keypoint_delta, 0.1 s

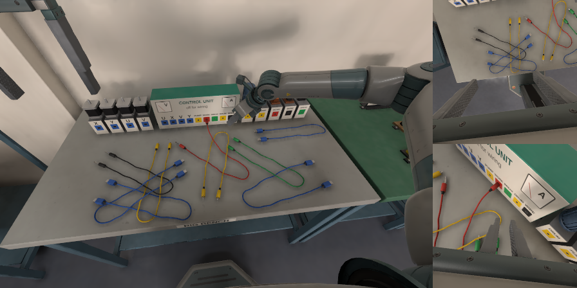R 70 508 577, -37 86 35, 69 0 73, 22. L -302 175 289, 0 100 0, 99 0 12, 128. Base. Camera 597, 0 75 66, 100 0 0

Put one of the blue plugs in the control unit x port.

R556501506490500464469500478 L500500500 B500500500
